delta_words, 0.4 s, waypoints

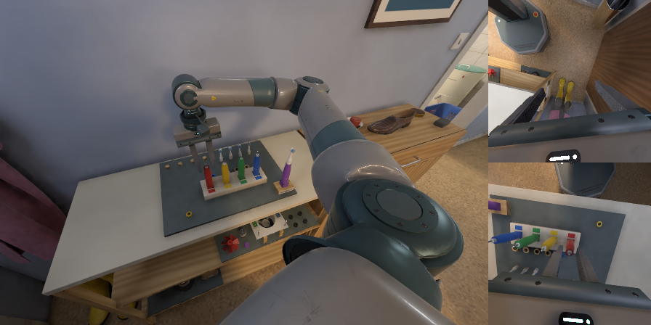R -129 453 446, 4 100 -2, -94 4 -34, 34. L -633 342 -117, 0 100 0, -72 0 -70, 128. Base. Head -44 44. Camera 599, 0 70 72, 100 0 0

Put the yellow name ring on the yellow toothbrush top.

R left 5 up 39 near 8 L right 0 B500500500
